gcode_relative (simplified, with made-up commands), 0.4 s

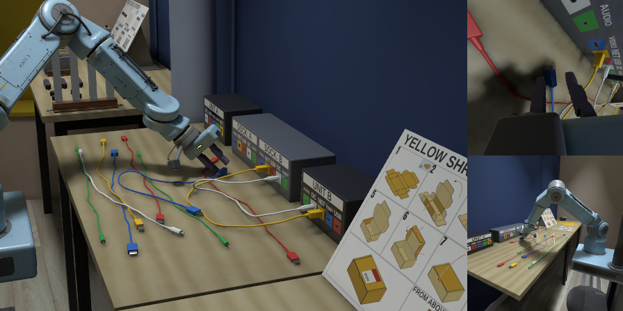R 645 116 21, 63 -30 -72, 50 -55 67, 30. Base. Camera 127 -1444 608, 32 89 -32, 94 -34 0

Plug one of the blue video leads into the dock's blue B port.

G91 G1 X-10.2 Y4.0 Z9.6 A2.9 B2.7 C0.1 S29.8
